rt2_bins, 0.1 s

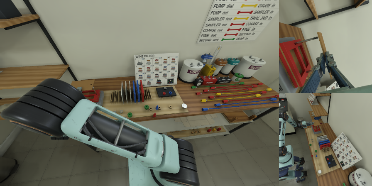R 495 463 195, 100 1 1, -1 0 100, 4. Base. Camera -1 124 638, 68 -9 -73, -14 -99 0

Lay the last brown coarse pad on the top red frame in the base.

0 128 128 126 128 128 128 255 128 128 128
